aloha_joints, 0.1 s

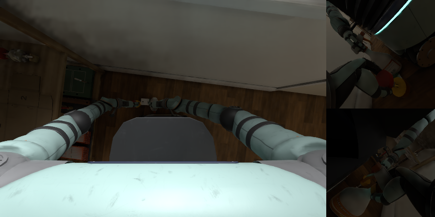R joints 42 13 -78 52 -46 10 50, 301 57 223, 7 22 -97, 1 98 22, 25, tips 13 19 104, 18 56 105, 4 57 105. L joints 37 22 -59 21 -45 52 6, 304 211 159, 7 -13 -99, -2 99 -13, 44, tips 13 -11 105, 17 -68 105, 3 -68 105. Torso joints 24. Base. Head 0 62. Camera 284 1 1036, -1 0 -100, 0 -100 0
[0.638, 0.385, -1.029, 0.368, -0.785, 0.900, 0.099, 0.54, 0.013, -0.011, 0.105, 0.017, -0.068, 0.105, 0.003, -0.068, 0.105, 0.740, 0.221, -1.353, 0.904, -0.810, 0.177, 0.864, 0.31, 0.013, 0.019, 0.104, 0.018, 0.056, 0.105, 0.004, 0.057, 0.105, 0.024, 0.000, 0.000, 0.000, 0.000, 1.082]

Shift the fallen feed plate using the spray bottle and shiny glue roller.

[0.639, 0.384, -1.028, 0.365, -0.784, 0.902, 0.096, 0.35, 0.016, -0.048, 0.092, 0.016, -0.044, 0.100, 0.005, -0.053, 0.102, 0.740, 0.226, -1.355, 0.914, -0.809, 0.174, 0.868, 0.12, 0.017, 0.052, 0.090, 0.016, 0.036, 0.097, 0.004, 0.044, 0.099, 0.024, 0.000, 0.000, 0.000, -0.001, 1.081]
